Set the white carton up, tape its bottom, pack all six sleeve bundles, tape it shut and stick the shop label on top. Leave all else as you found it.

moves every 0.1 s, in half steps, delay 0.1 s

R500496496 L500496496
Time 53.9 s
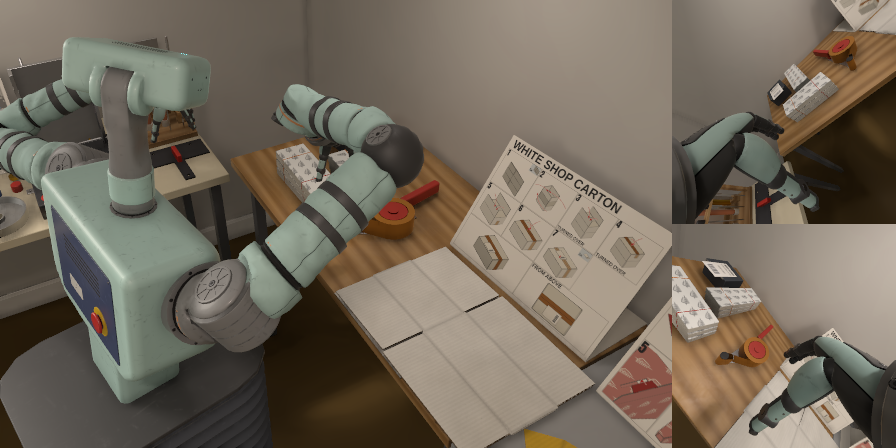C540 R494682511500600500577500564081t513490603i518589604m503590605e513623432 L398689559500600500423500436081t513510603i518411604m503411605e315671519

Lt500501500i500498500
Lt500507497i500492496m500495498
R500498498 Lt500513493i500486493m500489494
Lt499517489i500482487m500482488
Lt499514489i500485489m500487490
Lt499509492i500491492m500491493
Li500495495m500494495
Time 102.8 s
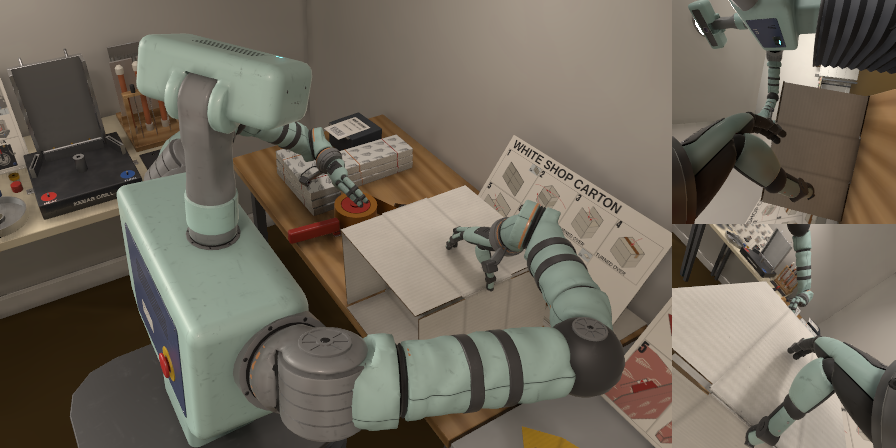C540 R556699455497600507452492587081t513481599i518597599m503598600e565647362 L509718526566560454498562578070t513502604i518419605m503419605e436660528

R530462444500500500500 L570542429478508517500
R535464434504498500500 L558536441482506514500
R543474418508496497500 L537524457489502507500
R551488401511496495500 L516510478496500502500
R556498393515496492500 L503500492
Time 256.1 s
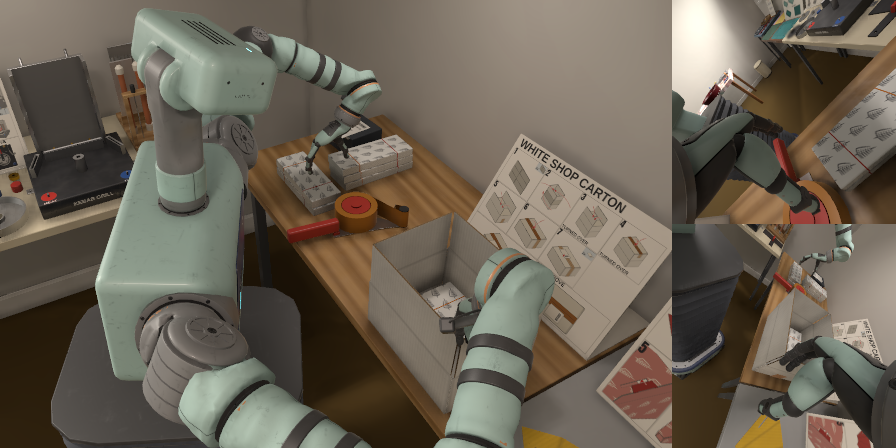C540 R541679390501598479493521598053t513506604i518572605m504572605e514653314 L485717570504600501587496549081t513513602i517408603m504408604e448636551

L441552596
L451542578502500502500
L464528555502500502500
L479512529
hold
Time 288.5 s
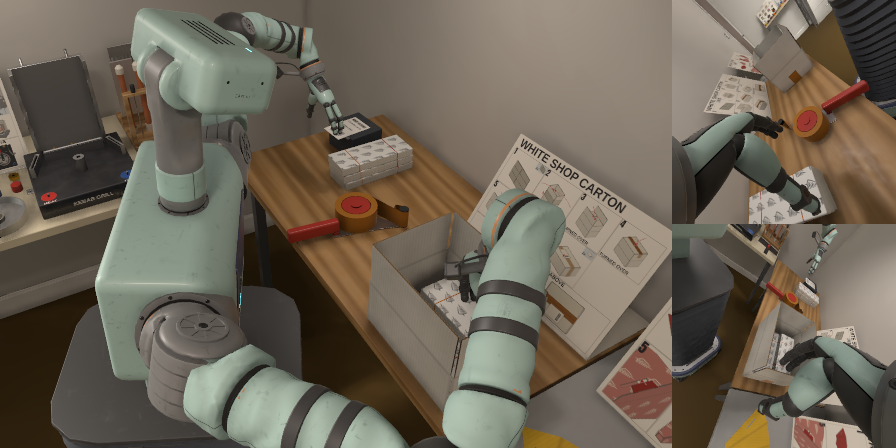C540 R542661394501598479493521598053t513506604i518572605m504572605e518642320 L483701590499600502430498572081t513514602i518408603m503408604e440626549

L485506526500488502500
hold
R498498496 L500498496
hold
L498498496 B499501499
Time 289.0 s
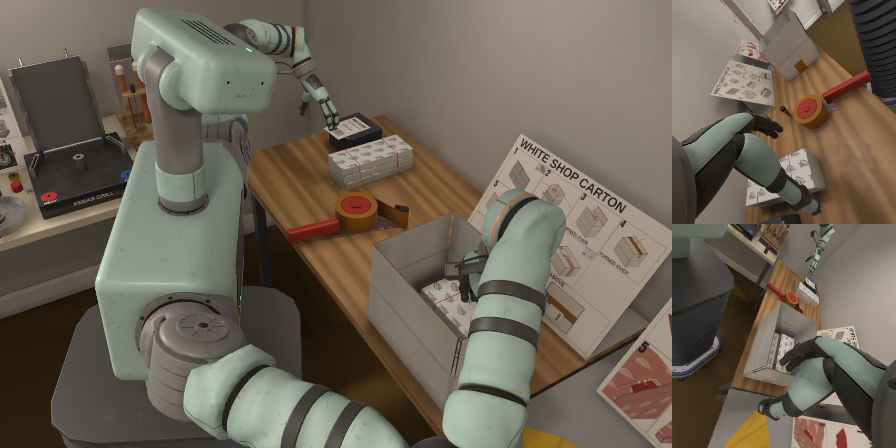C540 R542661394501598479493521598053t513506604i518572605m504572605e518642320 L481702596498600501425498566081t513514602i518408603m503408604e441633550

B495507491
B488517477
R492494503500498498500 B480529462
B474539449
B470545441
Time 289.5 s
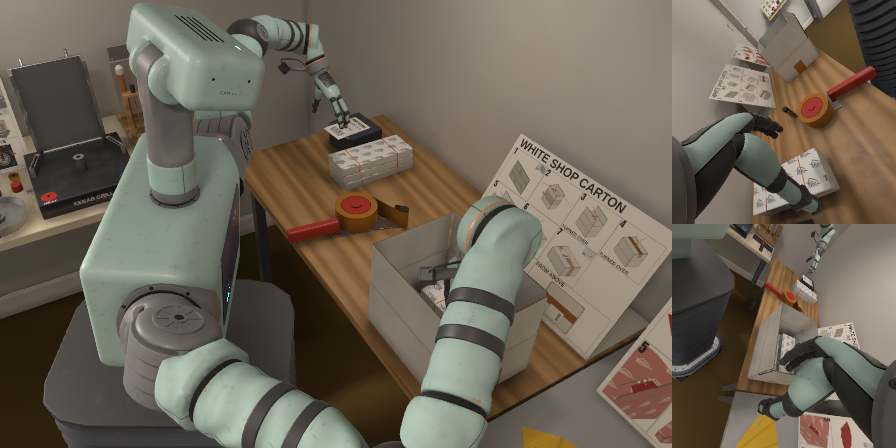C540 R530661393499598480503520598053t513506604i518572605m504572605e498642322 L492702600498600502433497574081t513514602i518408603m503408604e447633560

B469548437
R502500502 B470546439
B472541445
B478533456
B485522471
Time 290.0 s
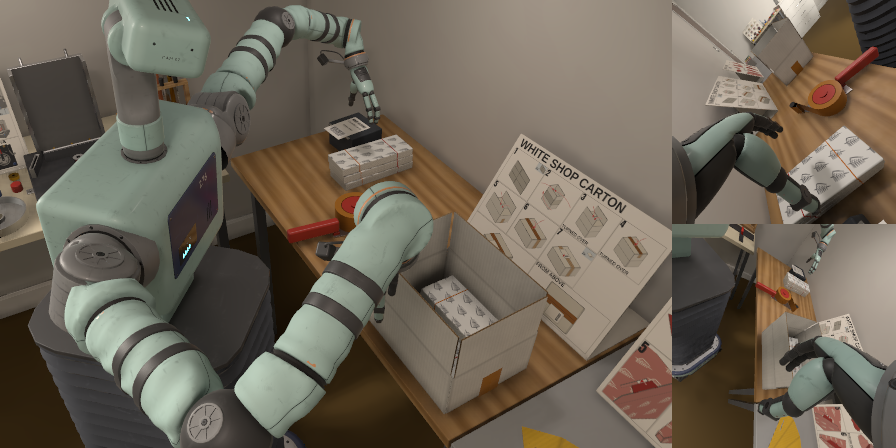C540 R507660398495598480524521595053t513506604i518572605m504572605e461642334 L513703609499600502450498587081t513514602i518408603m503408604e461632577

B493510487
hold
hold
hold
hold
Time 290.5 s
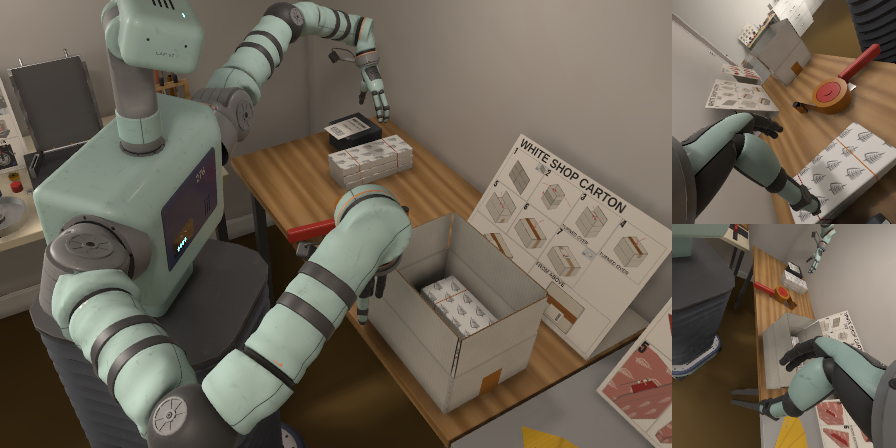C540 R505661397494598480526520594053t513506604i518572605m504572605e457642336 L516702607499600502452497588081t513514602i518408603m503408604e463632579

hold
hold
hold
hold
hold
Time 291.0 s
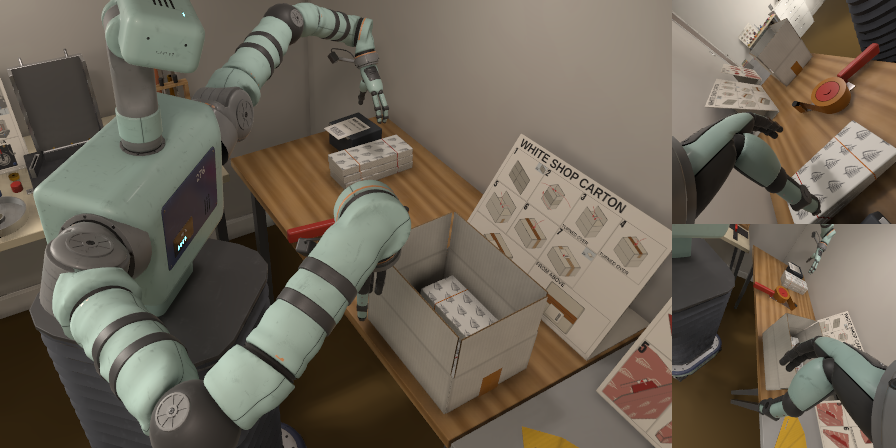C540 R505661398495598480526521594053t513506604i518572605m504572605e457642336 L516703608499600502452498588081t513514602i518408603m503408604e463633579

hold
R498508500e502506500 L496508500e504512500
R498524500e504518496 L498524500e506526499
R500540498e505530493 L500538498500500502500e510538497
R502548498500500502500e507538491 L500546498e512542497
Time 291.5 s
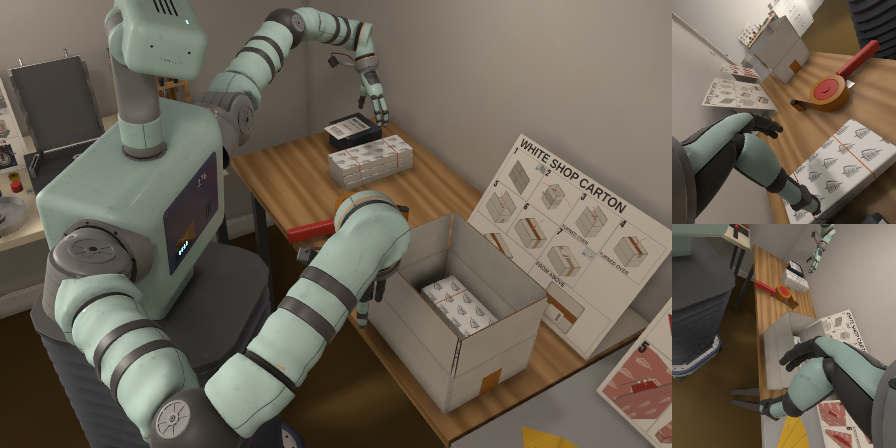C540 R505667398495598480526521594053t513506604i518572605m504572605e458646335 L516708608498600502452497588081t513514602i518408603m503408604e464637579

R500542498e507538493 L498538496e510536497
R496532498e507534493 L496530498e509530495
R494528499e507532493 L496528498e511530495
R496528498e509532493 L496528498e513530494
R496524498500500498500e509530493 L496524498500500498500e513526492
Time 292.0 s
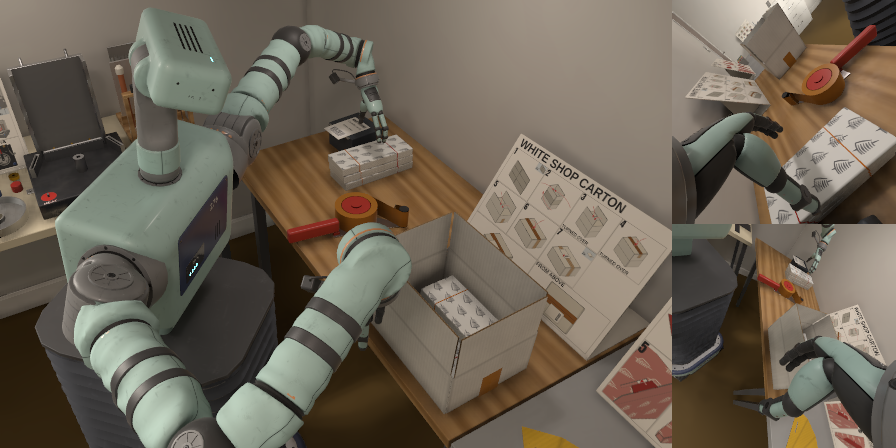C540 R505678398494598480526521594053t513506604i518572605m504572605e460655333 L516719608498600502452497588081t513514602i518408603m503408604e467646577

R494512499e509522495 L498512498e513518490
R494498499e506506499
hold
hold
L494498499
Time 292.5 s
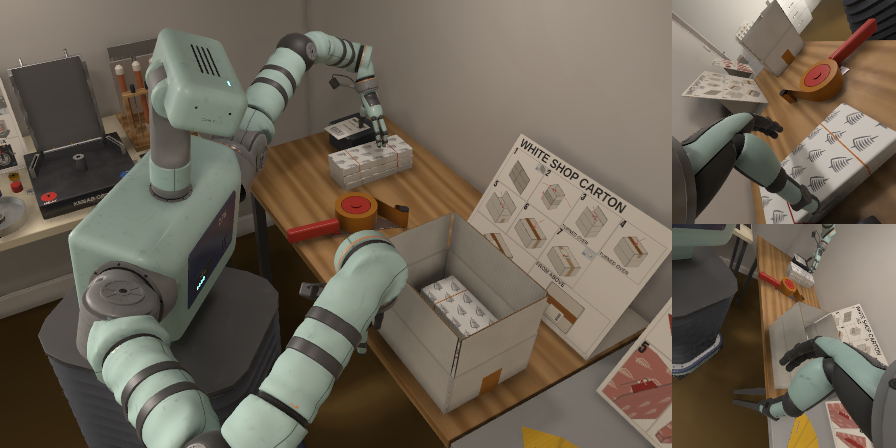C540 R505679398495598480526521594053t513506604i518572605m504572605e460657332 L516721608498600502452497588081t513514602i518408603m503408604e469648576

hold
L500510498t500505497i500495497m500495496
R500500498 L500530498
L500548498i500495497m500495497
L500558498
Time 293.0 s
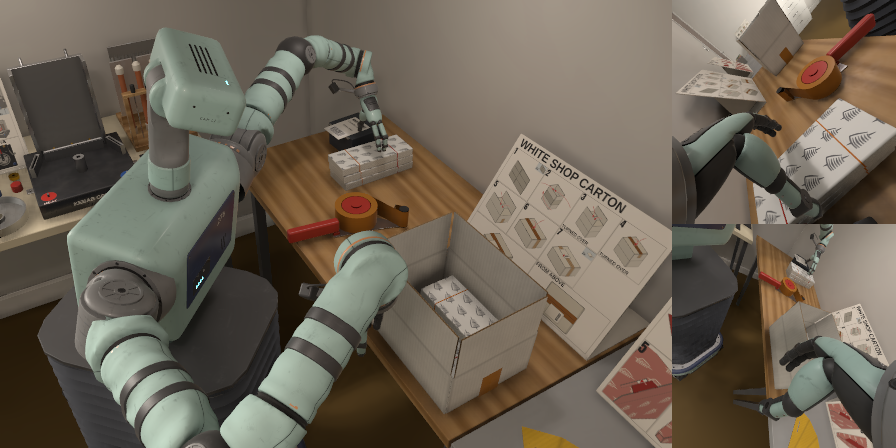C540 R505679398494598480526521594053t513506604i518572605m504572605e460658332 L516727608498600502452498588081t513518599i518404600m503403601e469653577

L498552498
L498534498502500498500
L498516498
L498504498
hold
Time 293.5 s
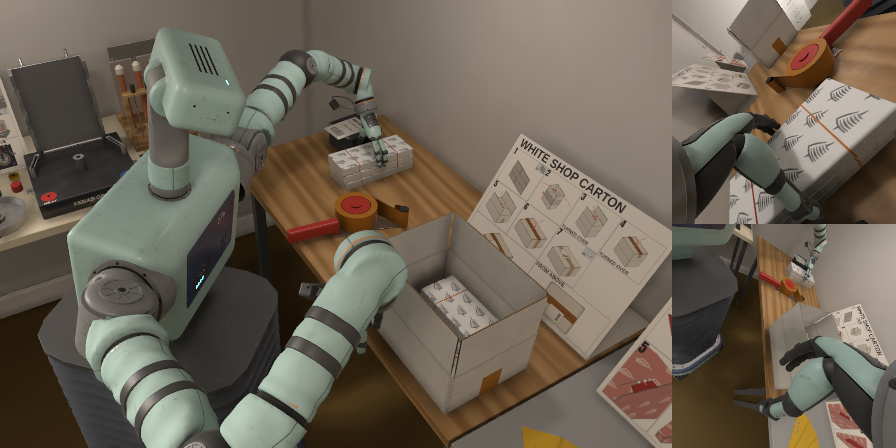C540 R505679398494598480526521594053t513506604i518572605m504572605e460658332 L517737608499600502452498588081t513518599i518403599m503402601e469659578

hold
hold
hold
L496496496
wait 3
L498496498t500494503i500505503m500506503
Lt500489505i500510505m500511504
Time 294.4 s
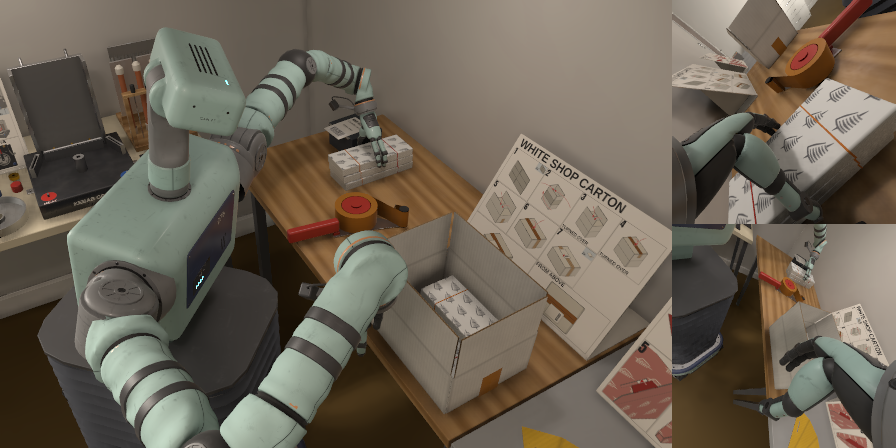C540 R505679398494598480526521594053t513506604i518572605m504572605e460658332 L516737608499600502452498588081t513518599i518403599m503402601e469659578

Lt500489505i500511506m500512504
Lt500492503i500511503m500511502
Lt500504498i500498499
Lt500494502i499502501m500502501
Lt500481504i499507502m500505501
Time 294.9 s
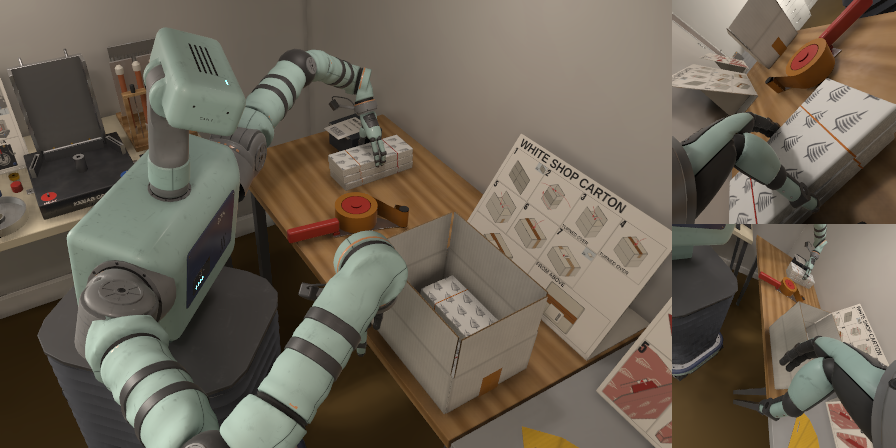C540 R505679398494598480526521594053t513506604i518572605m504572605e460658332 L516737608499600502452498588081t513513602i518411604m503415605e469659578

Lt501468504i499518504m500509501
Lt501467503i500520504m500511500
Lm500512500
hold
hold
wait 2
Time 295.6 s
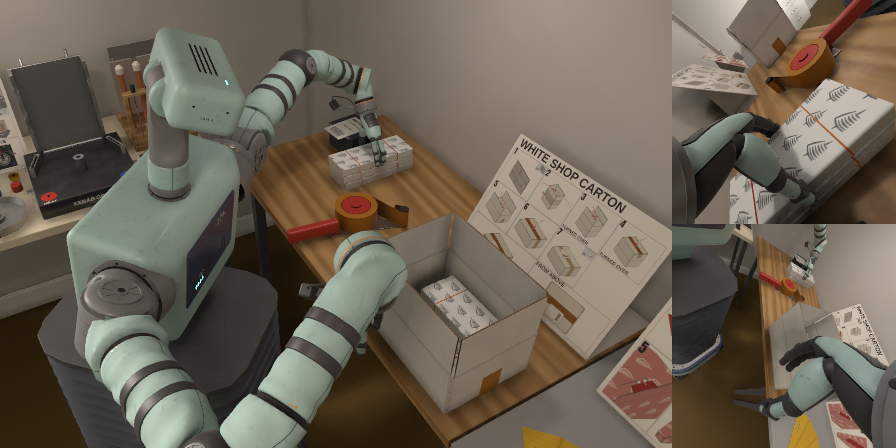C540 R505679398494598480526521594053t513506604i518572605m504572605e460658332 L516736608499600502452497588081t513508604i518412604m503414605e469658578

hold
L498496496
L498488496
L498476498
L497458492498502500500
L500440482494504501500
L504430461490508501500
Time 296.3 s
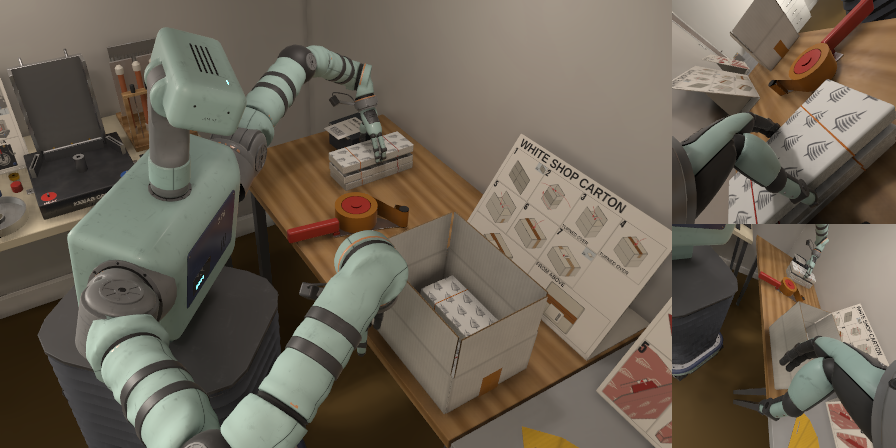C540 R505679398494598480526521594053t513506604i518572605m504572605e460658332 L517732607499600502453498588081t513508604i518412604m503414605e469654578

L509426437482514502500
L514426416476518505500
L517426403472522505500
L518428397470524505500
L518428395472526505500
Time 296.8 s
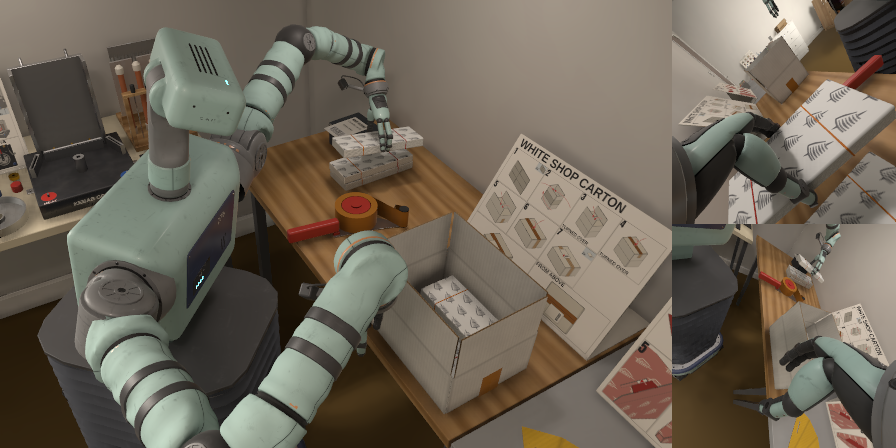C540 R505679398494598480526521594053t513506604i518572605m504572605e460658332 L521711586494598483467514593081t513508604i518412604m503414605e469640573

L518428393476528503500e507478487
L517428391480532500500e507482487
L517428391482534500500
L519426391484536500500
L519428391488536499500
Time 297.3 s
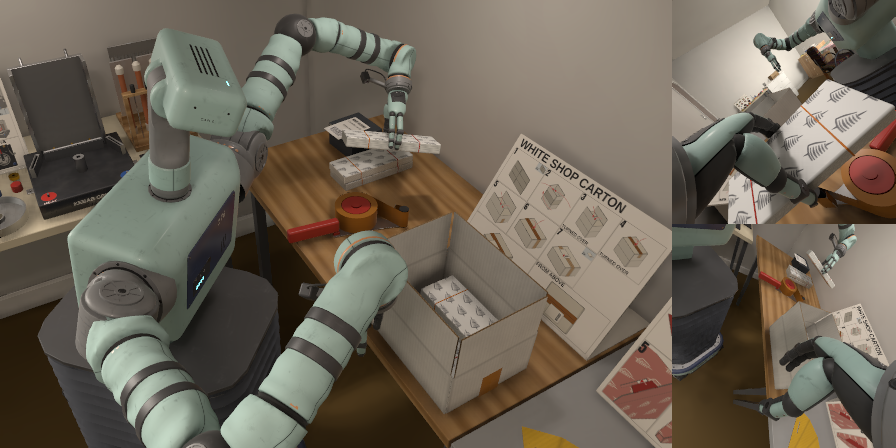C540 R505679398494598480526521594053t513506604i518572605m504572605e461658332 L526692556484594468495531595081t513508604i518412604m503414605e470635570

L517430391490536499500
L515438391492536497500
L517454389497534492500
L522474381501536488500
L521494373502540486500
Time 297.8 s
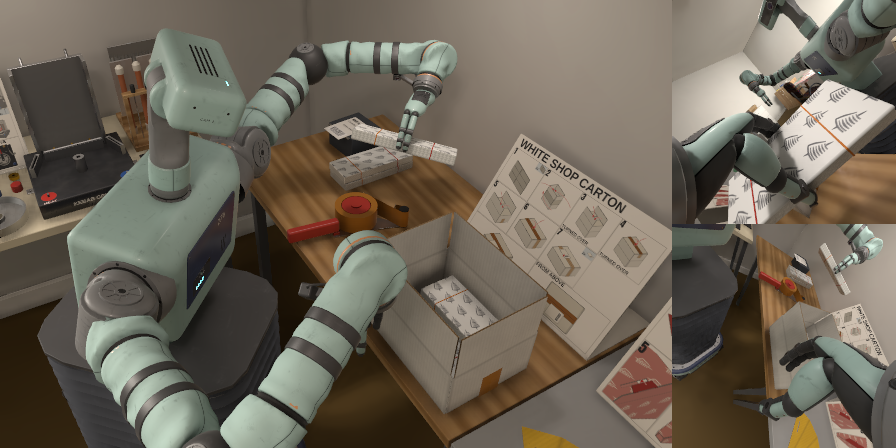C540 R505679398494598480526521594053t513506604i518572605m504572605e461658332 L531678527477593471528535589081t513508604i518412604m503414605e484661572

L521506369504540485500
L519514369506538483500
L517516371510536481500
L517516371512534479500
L517518373513532474500
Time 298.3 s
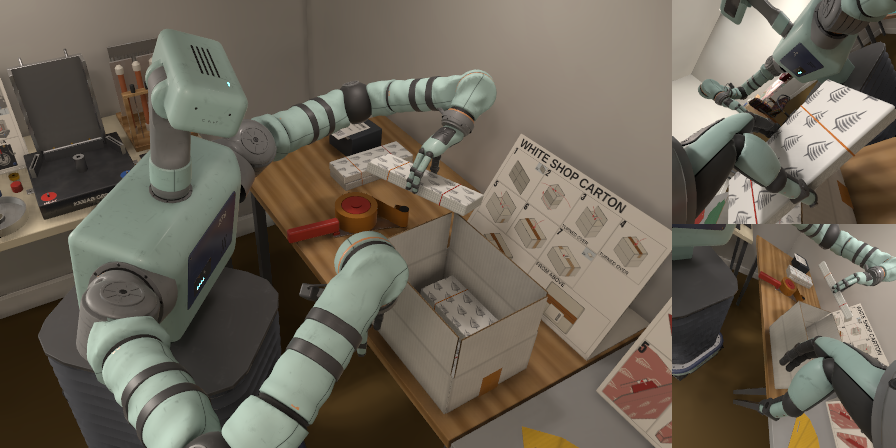C540 R505679398494598480526521594053t513506604i518572605m504572605e461658332 L538682492483598487564521574081t513508604i518412604m503414605e509668549

L517518371515530472500
L516516375515528474500
L513516384513528474500
L511514404511524477500
L508510431508516483500
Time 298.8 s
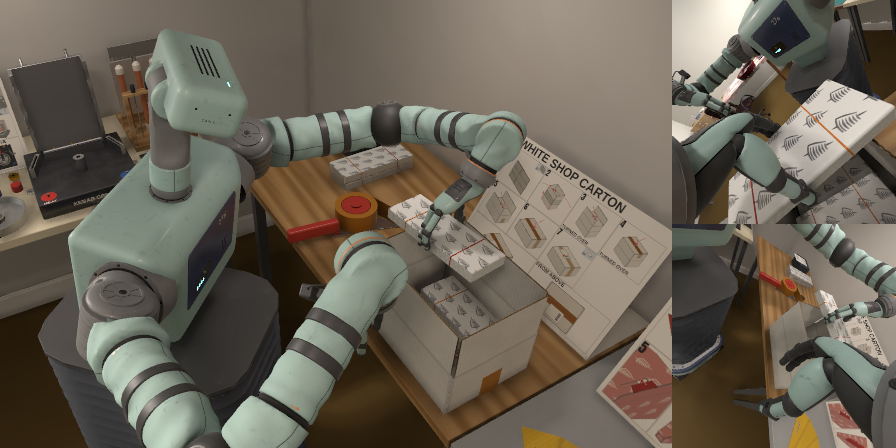C540 R505679397494598480526521594053t513506604i518572605m504572605e461658332 L544687459504600504584494554081t513508604i518412604m503414605e522663521

L504506461503508490500
L501502488500504496500
hold
L498498502
hold
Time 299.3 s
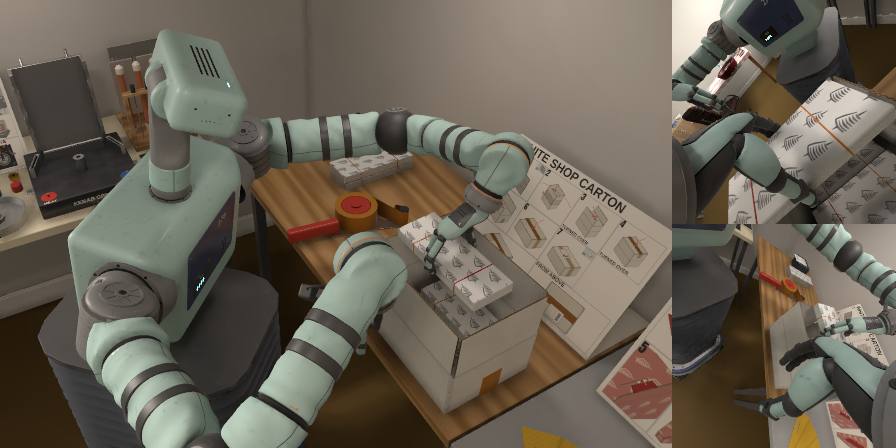C540 R505679398494598480526521594053t513506604i518572605m504572605e460658332 L545688452511599506586488549081t513508604i518412604m503414605e522662515

hold
hold
L498498502
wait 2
L496496502
hold
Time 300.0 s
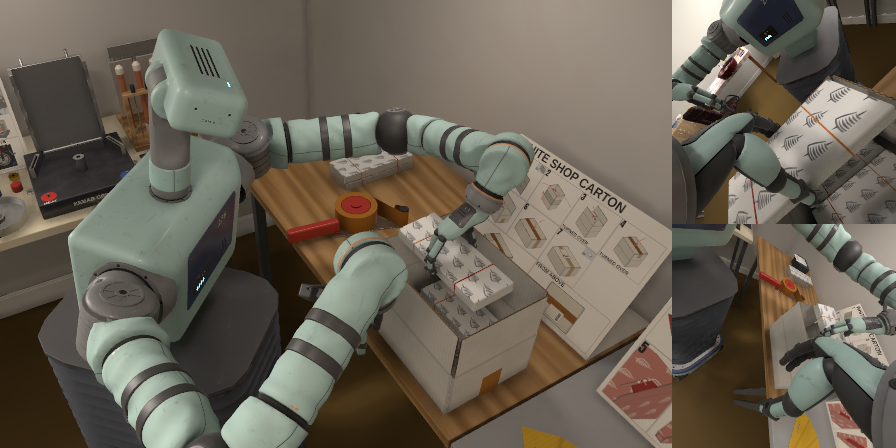C540 R505679398494598480526521594053t513506604i518572605m504572605e460658332 L545689452511599506586488549081t513508604i518412604m503414605e522662515

hold
Le500488498
Le496470502
Le496460502
Le494458503
Le496468498
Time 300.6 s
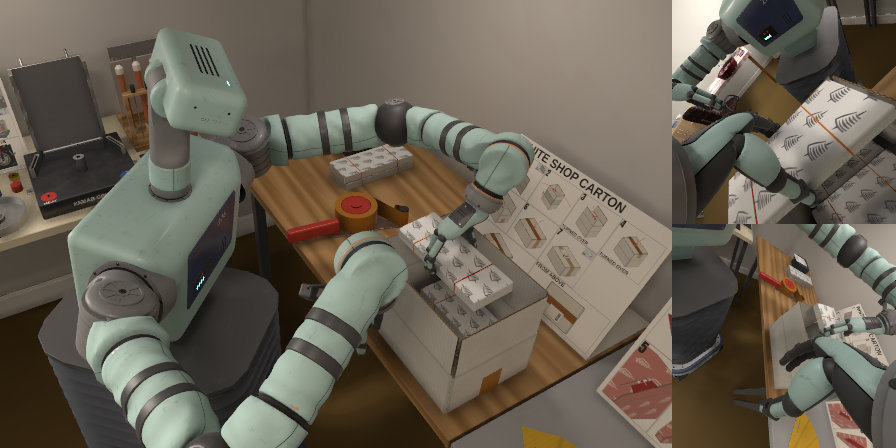C540 R505679398494598480526521594053t513506604i518572605m504572605e460658332 L545689452511599506586488549081t513508604i518412604m503414605e521654517

hold
hold
hold
L494520501
L492546501
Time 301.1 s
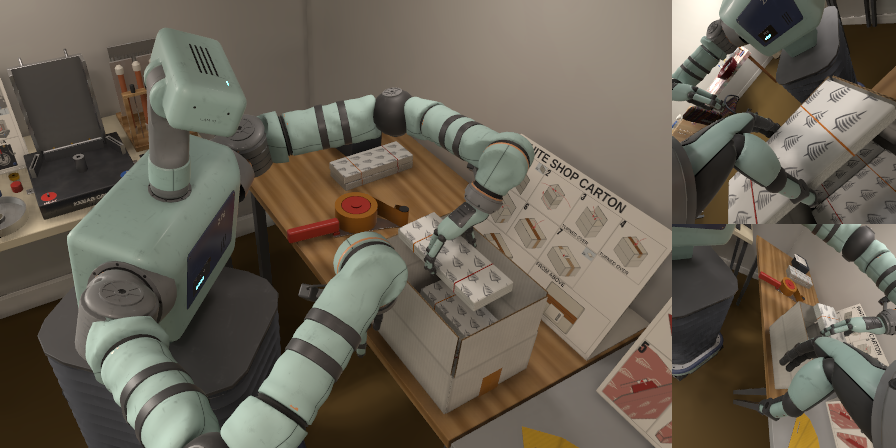C540 R505679398494598480526521594053t513506604i518572605m504572605e460658332 L545689452511599506586488549081t513508604i518412604m503414605e521653518

L490576499498500502500
L488600497496500504500
L489612495496500504500
L487610495
L487600495498500502500
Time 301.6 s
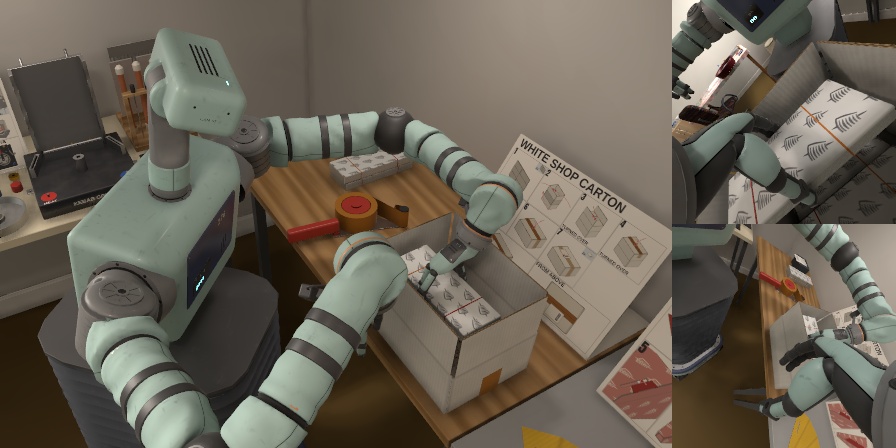C540 R505679398494598480526521594053t513506604i518572605m504572605e460658332 L543712451508600505587491549081t513508604i518412604m503414605e522666519

L487586495
L490564497498500500500t500472502i499518503m501513500
L492544499
L496528500
L498514500
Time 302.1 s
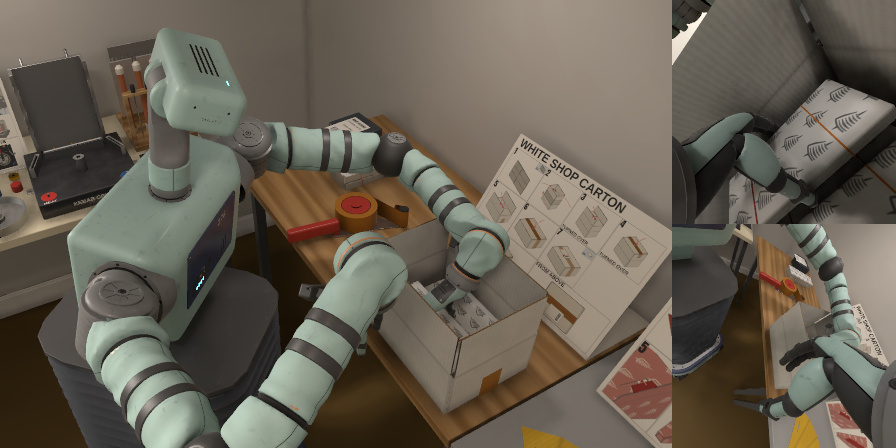C540 R505679398494598480526521594053t513506604i518572605m504572605e460658332 L541734450506600504587493549081t513508604i518413605m504414605e521678518

L498504500
hold
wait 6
Lt501486503i499508502m500506501
L498496502t500499500i500501500m500501500
Lt500501500i500499500m500499500
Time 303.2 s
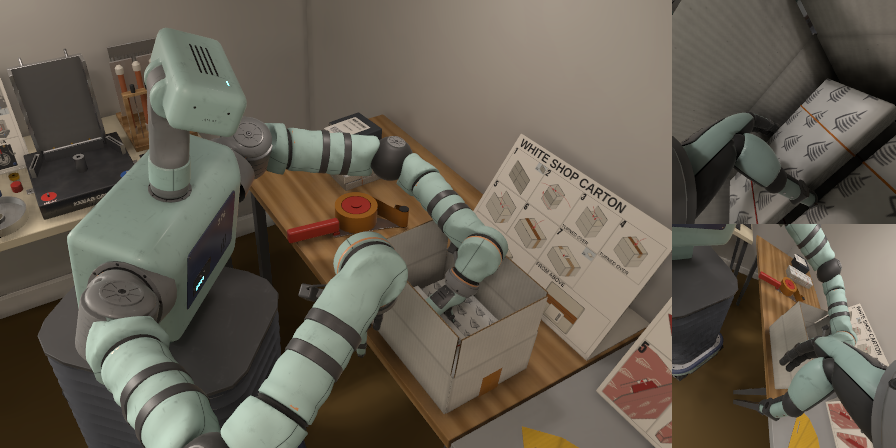C540 R505679398494598480526521594053t513506604i518572605m504572605e460658332 L541737450506600503587493549081t512509604i518413604m504414605e521679517

Lt500501500i500499500m500498500
Li500499500m500498500
Lt500501500i500498500m500497500
L498496502t500502499i500497499m500496499
L500496502
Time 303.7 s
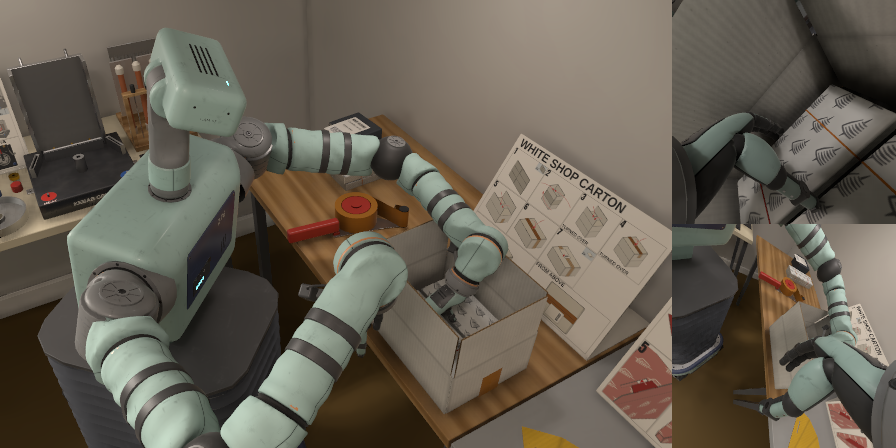C540 R505679398494598480526521594053t513506604i518572605m504572605e460658332 L541737450506600503587493549081t512512603i518409604m504411605e521679518

L500492502t501500500
L498486502i500499500
L500466502
L502440504
L509416507
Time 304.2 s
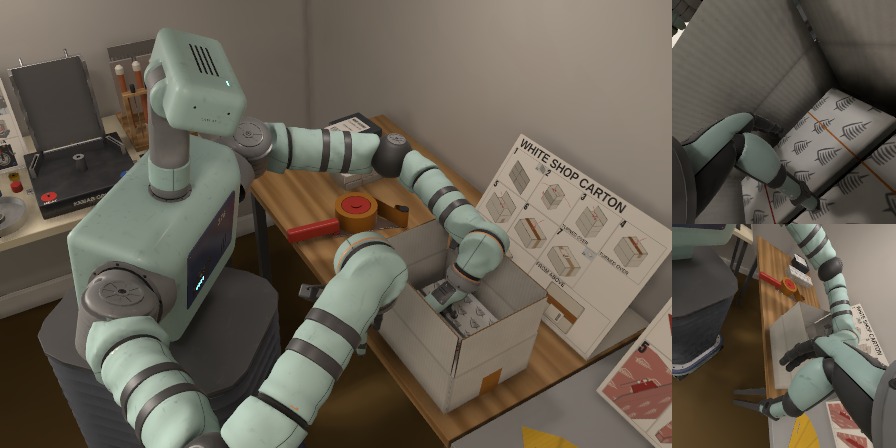C540 R505679398494598480526521594053t513506604i518572605m504572605e460658332 L542731451506600503587493549081t513512603i518409604m504409604e521675519

L513394511
L518380512502500500500
L520376512504502496500
L516384520503498494500
L510398535505494493500
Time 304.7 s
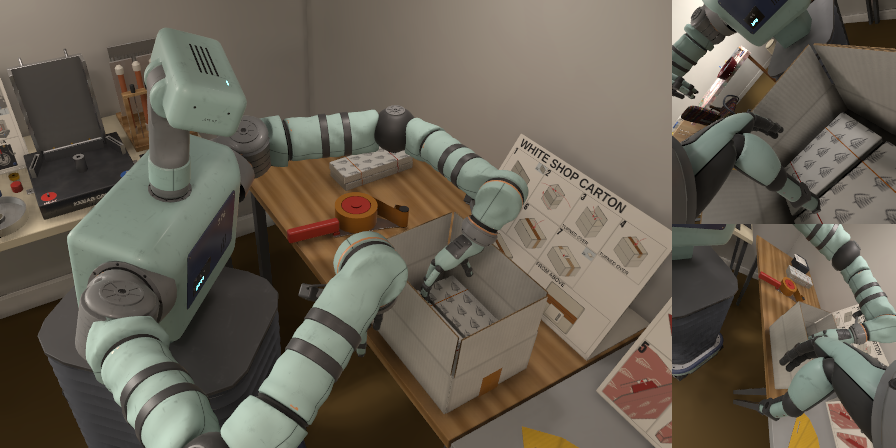C540 R505679398494598480526521594053t513506604i518572605m504572605e460658332 L546704453508600504587491549081t513512603i518409603m504408604e522660519

L499426561504486496500
L487462592500474498500
L477488615498468500500
L472498626498464502500
L470500626498464502500
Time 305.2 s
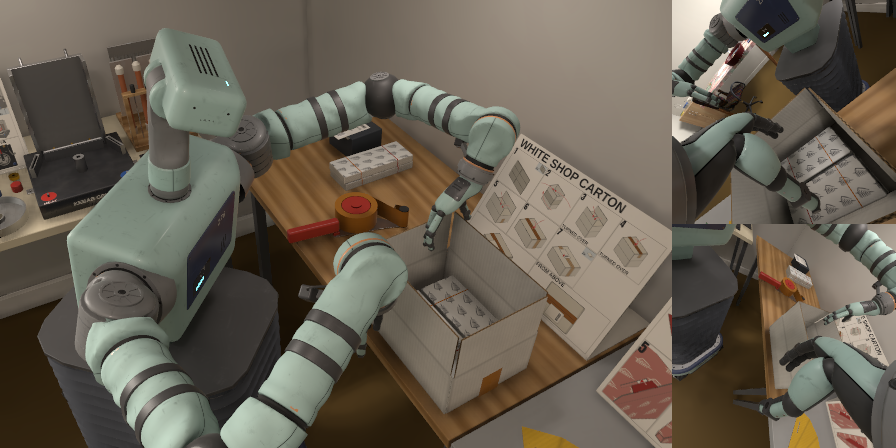C540 R505679398494598480526521594053t513506604i518572605m504572605e460658332 L545688476511599507574487566081t513512603i518409603m504408604e511652545

L470500624498464502500
L470500624498464502500
L470502624496464502500
L470502624496462502500
L472502624498464502500
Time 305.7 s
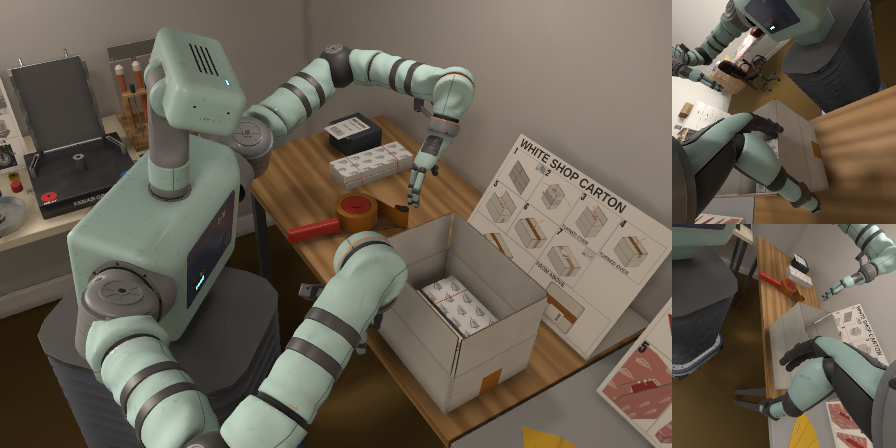C540 R505679398494598480526521594053t513506604i518572605m504572605e460658332 L537689511507600507547491588081t513512603i518409603m504408604e484647569

L472510622500464502500
L471522616498466502500
L473534614498466502500
L475544612500466500500
L475550610500468500500e462490504
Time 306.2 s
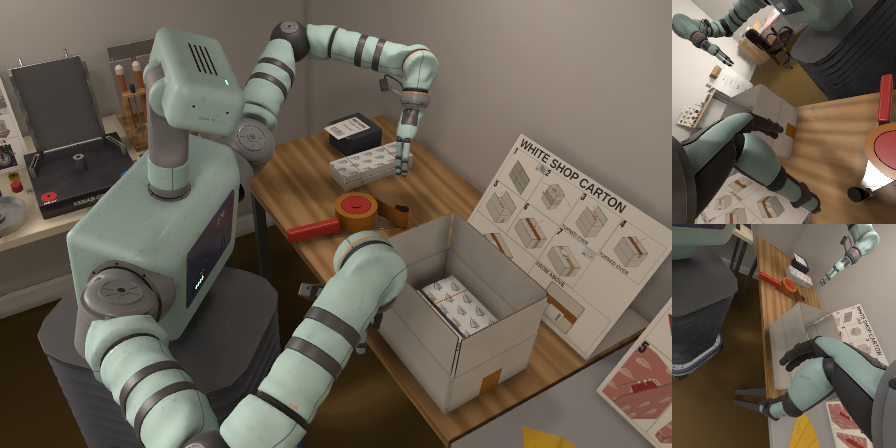C540 R505679398494598480526521594053t513506604i518572605m504572605e460658332 L530696544504600506515494599081t513512603i518409603m504408604e462638574

L475550610498468502500
L475550610498468502500
L473552612500468500500
L473552612500468500500
L475552610500468500500
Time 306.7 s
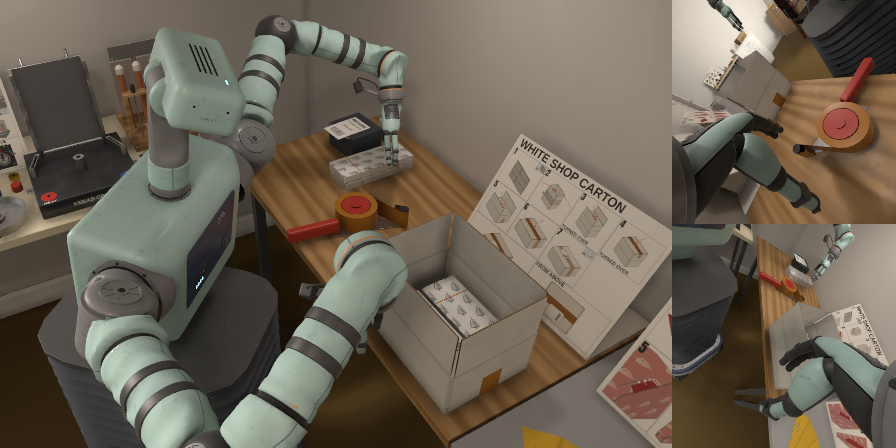C540 R505679398494598480526521594053t513506604i518572605m504572605e460658332 L523711576501600504483496599081t513512603i518409603m504408604e459638575

L474552608500468502500
L475552610500468502500
L479546597500472500500
L484534572500478500500
L489520544502486500500
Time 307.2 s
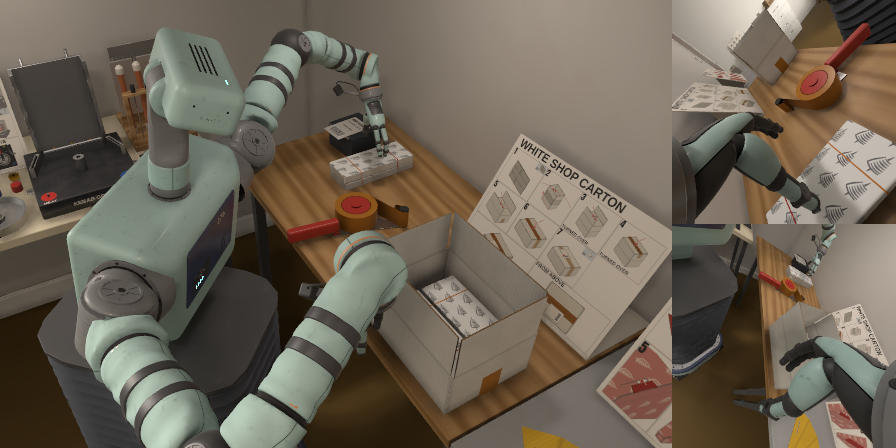C540 R505679398494598480526521594053t513506604i518572605m504572605e460658332 L517725605499600502456498590081t513512603i518409603m504408604e470649576

L494506517
hold
hold
hold
hold
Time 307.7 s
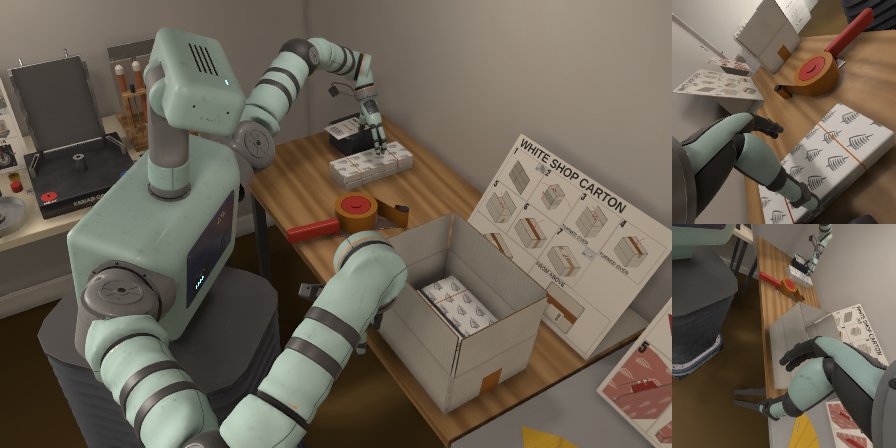C540 R505679398494598480526521594053t513506604i518572605m504572605e460658332 L516727609499600503453497588081t513512603i518409603m504408604e471651576

hold
L498498496
L497498494
hold
hold
hold
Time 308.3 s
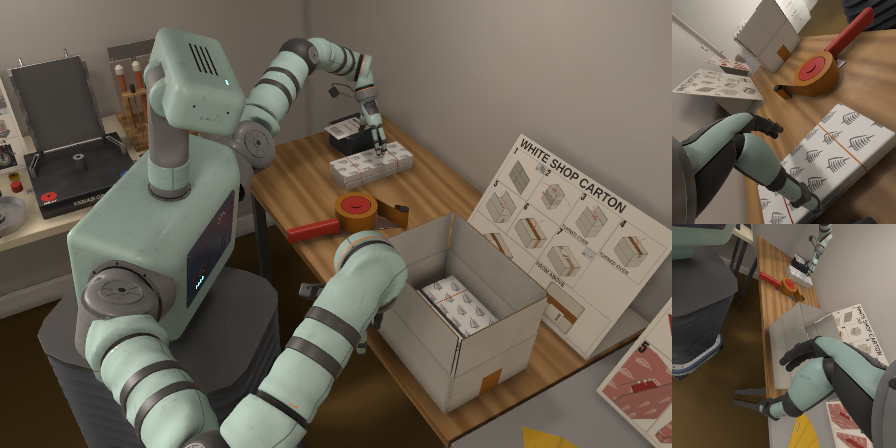C540 R505679398494598480526521594053t513506604i518572605m504572605e460658332 L516727608499600503453497588081t513512603i518409603m504408604e471651576

L500518500498498500500t499505497i500495497m499495497
L504542500t499506496i500494496m499494496
L504554500500498500500
L502556500t500503498
L500544498
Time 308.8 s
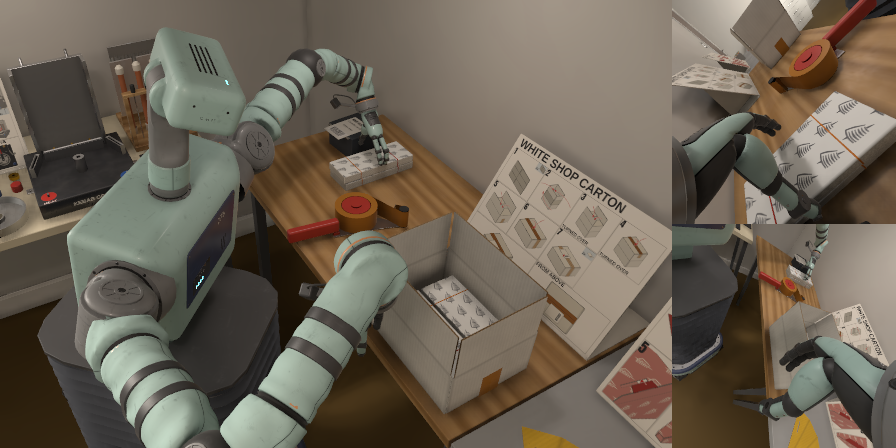C540 R505679398494598480526521594053t513506604i518572605m504572605e460658332 L517739608499600501451498587081t512518599i518403600m503403601e475660576

L498526498
L498508498
hold
hold
hold
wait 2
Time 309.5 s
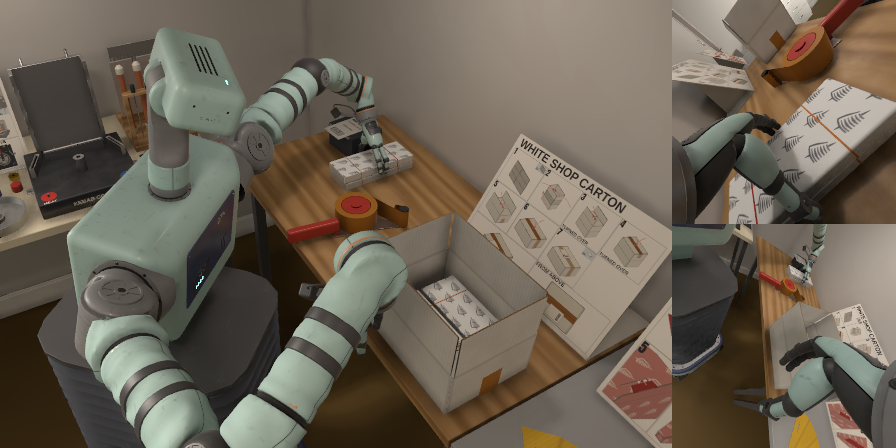C540 R505679398494598480526521594053t513506604i518572605m504572605e460658332 L518743608499600502451498587081t513518599i518403600m503403600e476663576

hold
L498494498
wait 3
Lt500495503i500505503m500505503
Lt500490505i500510506m500510505
Lt500489505i500511505m500511504
